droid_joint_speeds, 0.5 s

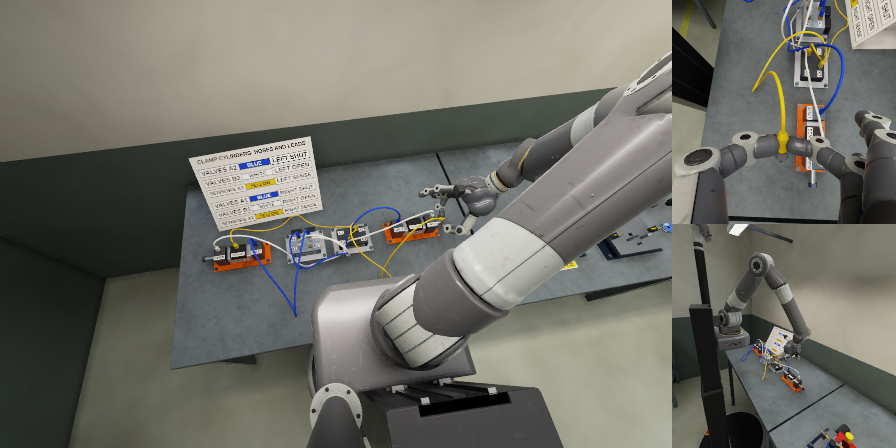R joints 64 36 18 116 -6 62 -75, 364 -221 248, -3 51 -86, 100 5 0, 6, tips 0 -17 157, 30 95 176, 0 12 159, -30 102 174. Torso joints 983. Base. Head -7 62. Camera 2 148 983, 47 -6 -88, -13 -99 0

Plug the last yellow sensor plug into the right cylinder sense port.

[-0.32, 0.83, -0.19, -1.02, -0.23, 1.42, -0.76, 1.00, 0.000, 0.000, 0.000, 0.000, 0.000, 0.000, 0.000, 0.000, 0.000, 0.000, 0.000, 0.000, 0.003, 0.000, 0.000, 0.000, 0.00, 0.00]
